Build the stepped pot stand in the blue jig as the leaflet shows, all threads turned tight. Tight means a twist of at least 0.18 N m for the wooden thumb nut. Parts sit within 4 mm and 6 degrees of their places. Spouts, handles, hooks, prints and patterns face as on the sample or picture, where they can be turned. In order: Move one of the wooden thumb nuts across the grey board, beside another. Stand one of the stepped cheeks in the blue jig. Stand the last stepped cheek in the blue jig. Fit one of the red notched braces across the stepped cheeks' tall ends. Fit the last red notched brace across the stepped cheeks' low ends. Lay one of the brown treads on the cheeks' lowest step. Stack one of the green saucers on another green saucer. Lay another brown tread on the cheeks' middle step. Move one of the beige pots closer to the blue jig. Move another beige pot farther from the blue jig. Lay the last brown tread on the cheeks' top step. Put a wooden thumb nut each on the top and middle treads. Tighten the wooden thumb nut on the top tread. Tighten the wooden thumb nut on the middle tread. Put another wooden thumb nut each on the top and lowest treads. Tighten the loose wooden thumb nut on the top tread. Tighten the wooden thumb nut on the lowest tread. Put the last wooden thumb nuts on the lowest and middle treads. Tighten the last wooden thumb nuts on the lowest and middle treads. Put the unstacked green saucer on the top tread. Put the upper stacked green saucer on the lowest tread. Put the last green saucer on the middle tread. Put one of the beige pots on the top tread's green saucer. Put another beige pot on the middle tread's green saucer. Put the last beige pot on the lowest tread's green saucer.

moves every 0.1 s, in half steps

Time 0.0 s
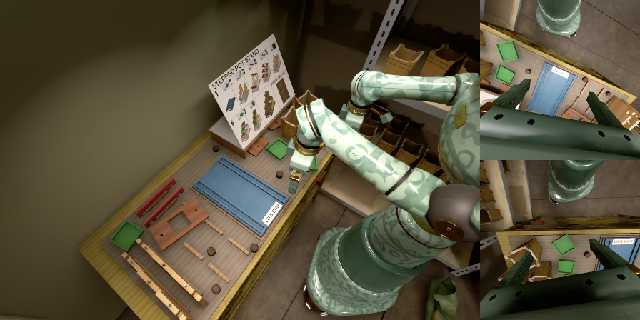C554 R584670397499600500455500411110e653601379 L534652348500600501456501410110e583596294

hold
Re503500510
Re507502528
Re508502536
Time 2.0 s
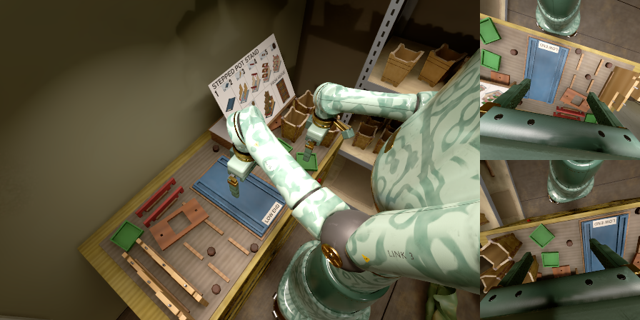C554 R554670385500600500441500419110e623601361 L496652345500600501442501419110e538596284

B521529482
B516522486
B510515491
hold
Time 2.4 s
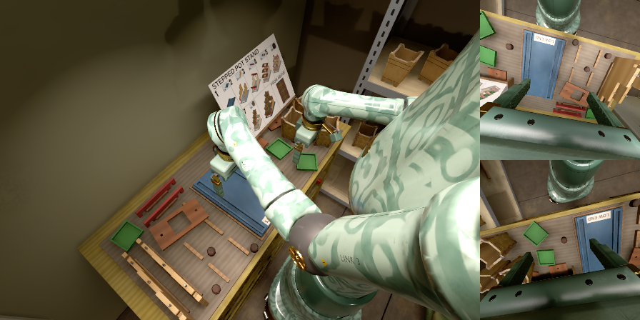C554 R547670383500600500438500421110e614601356 L488652346500600501439501421110e526596283

hold
R506498500
hold
hold
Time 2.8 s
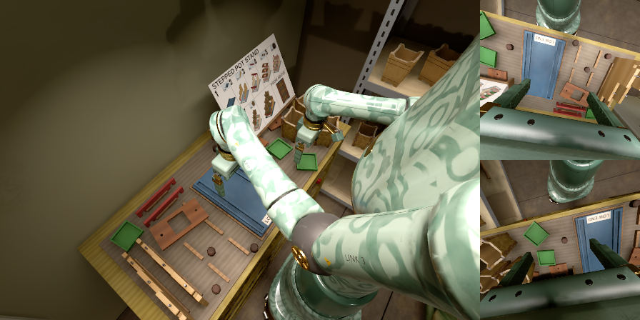C554 R548670384499600500438500421110e614601356 L489652346500600501439500421110e526596283

hold
hold
hold
hold
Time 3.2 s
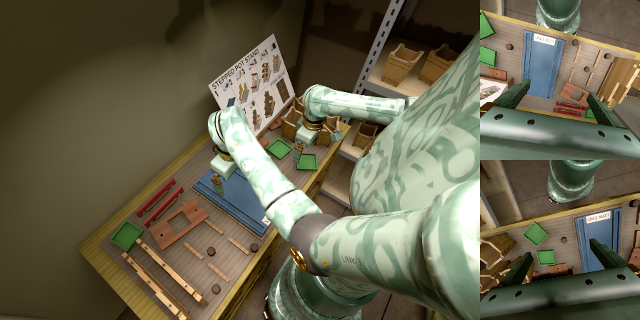C554 R547670383500600500438500421110e614601356 L489652346500600501439501421110e525596283

hold
hold
L498500500500502500500
L494498502502510500500
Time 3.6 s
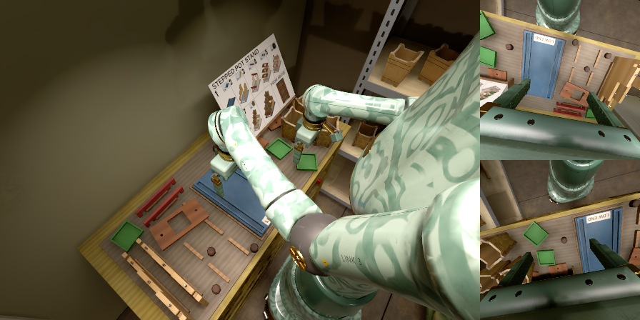C554 R547670383500600500438500421110e614601356 L488652346500600501439500421110e525596283

L486498503502524502500
L474498505504542502500e457492488
L460498502504556502500e437486481
L448498493502566502500e425478476
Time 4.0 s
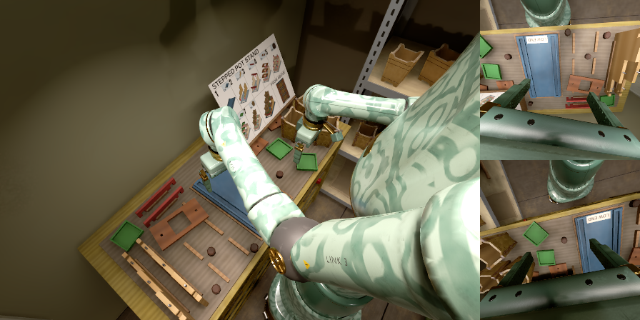C554 R547670384499600500438500421110e614601356 L482652347499600503416500446110e517594280

L439500483500574502500e417472472
L431500470500578502500e416466468
L426498458498574500500e418460464
L422494450496570500500e420454464
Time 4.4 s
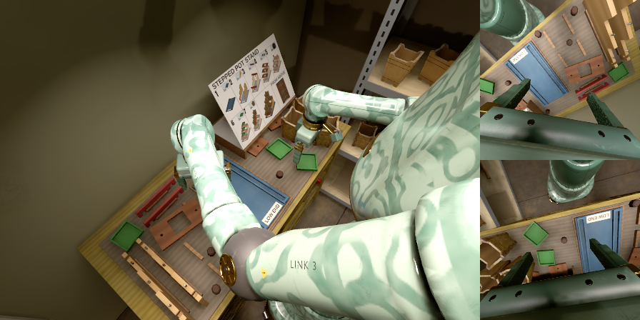C554 R547670384500600500438500421110e614601356 L467652340499600502400499498110e500587274

L421494442496562500500e428452462
L425492440496552498500e440454463
L435490445498542498500e452460468
L452490458498530498500e467470474
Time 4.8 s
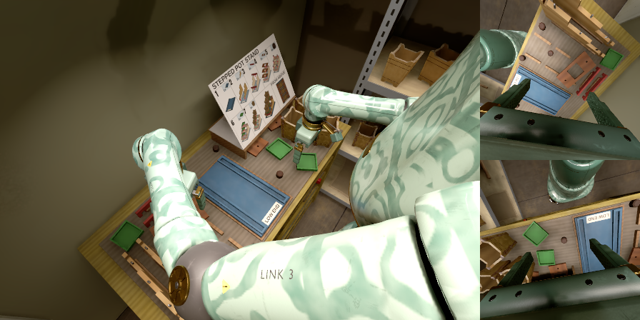C554 R547670383500600500438500421110e614602356 L452650328500600500406500533110e487578267

L469490470498520500500e479478483
L487494485
L496498496500502500500
hold
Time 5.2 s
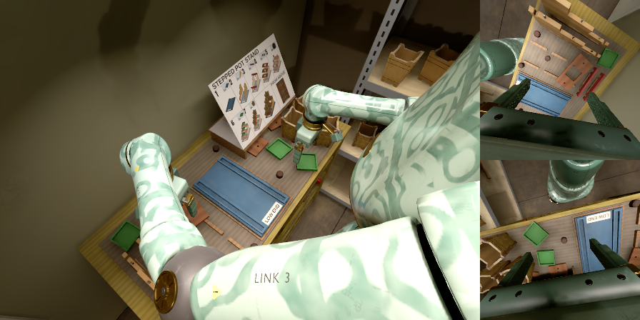C554 R547670383500600500438500421110e614601356 L449649325500600500408500539110e484575264

hold
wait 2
R498498502500494500500
R494498504500486500500
R490498505500478502500
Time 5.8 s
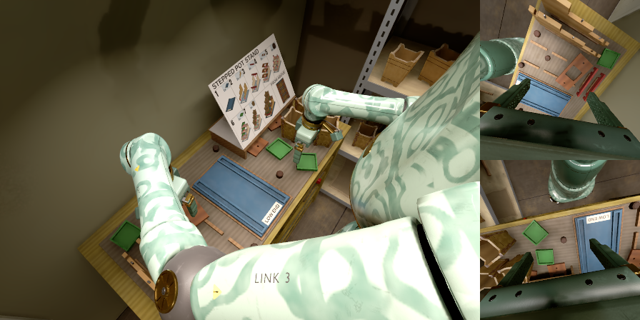C554 R547670384500600500442500419110e613601357 L449649325500600500408500539110e484575265

R486496507500468502500e493498514
R484494509500458502500e489498517
R481492513500450502500e489498523
R479492517500442504500e488496529
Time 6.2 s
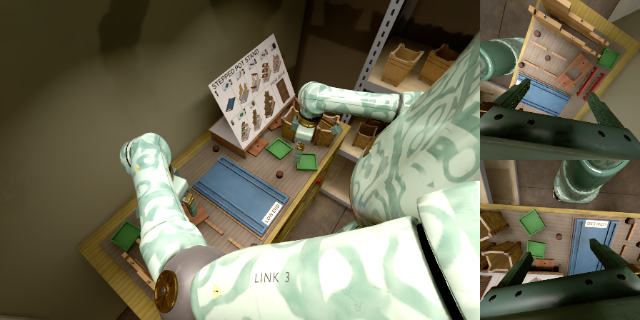C554 R543669386498600500468500405110e612601361 L449649325500600500408500539110e484575265

R477490519500436504500e486494533
R475488521500430504500e484494537
R475488525500424502500e482492541
R475488527502418502500e482490543
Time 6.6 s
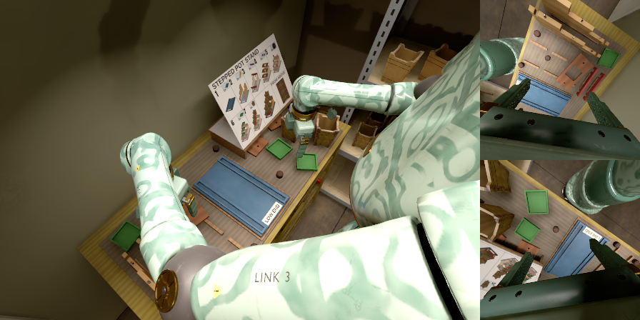C554 R538667390496600499518499402110e608600369 L449649325500600500408500539110e484575265

R476486531502414502500e482488545
R478484533502412502500e484486545
R480484537502410502500e484484547
R482482539504410502500e484480547
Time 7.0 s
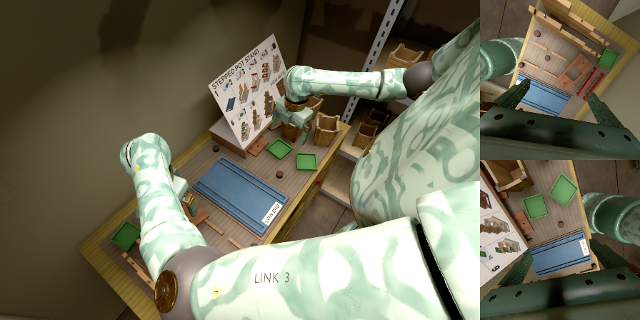C554 R533664398496600498574502433110e604597379 L449649325500600500408500539110e484575264

R484482541504410502500e484480545
R488480543502410500500e484478545
R490480544502414500500
R492478546502416500500
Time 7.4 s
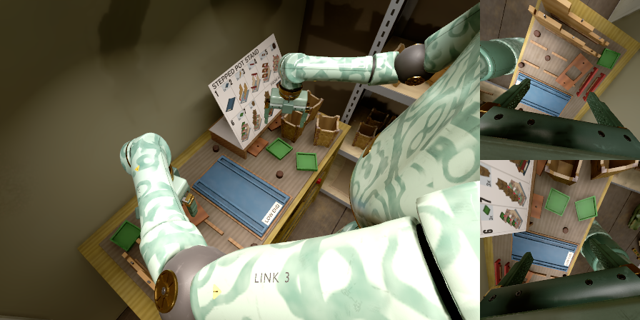C554 R530660407497600498600503491110e601592388 L449649325500600500408500539110e484575265

R494478546502418500500
R496478544502424500500
R496478542502430500500
R498478542502434500500
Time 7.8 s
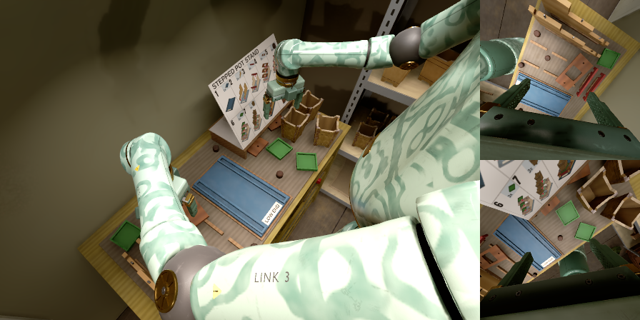C554 R529655416498600499589502546110e598587397 L449649325500600500408500539110e484575265

R500478540502440498500
R500480534502448498500
R500482532500454500500
R501484526500460500500
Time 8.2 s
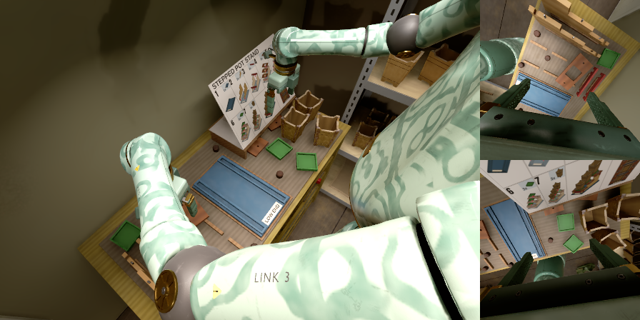C554 R529651424500600500564501577110e597582402 L449649325500600500408500539110e484575265

R503486522500468500500
R503490516500476500500
R501494510500486500500e499490512
R500496504500492500500
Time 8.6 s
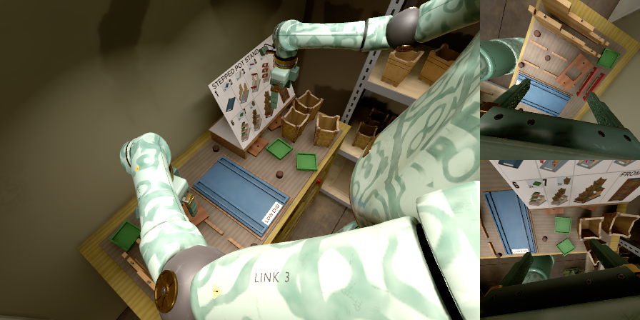C554 R529649428500600500548500588110e597580404 L449649325500600500408500539110e484575265

hold
hold
hold
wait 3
Re504508502 Le496506496
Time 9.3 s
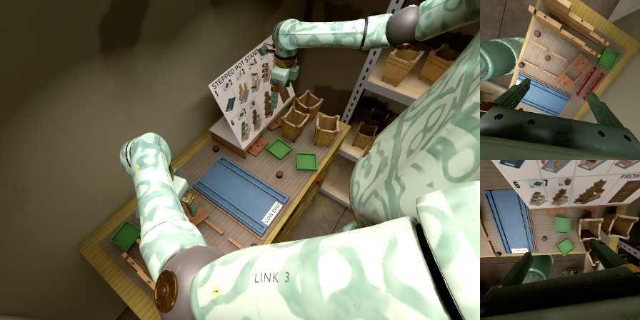C554 R529649428500600500547500588110e597580405 L449649325500600500408500539110e484575264

hold
R502498500e506514504 Le496512494
Re504514506 L500496500e496512494
Re504518506 Le494516492
